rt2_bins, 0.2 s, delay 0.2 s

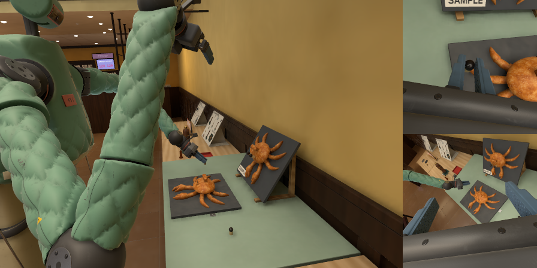R 586 -229 1520, 36 82 -45, 79 -52 -32, 110. L 666 379 973, 73 -23 -65, -30 -95 0, 16. Camera 527 -973 1469, 9 97 -24, 99 -11 -6

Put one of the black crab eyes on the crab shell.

0 128 128 128 128 128 128 0 115 103 132 128 128 128 222
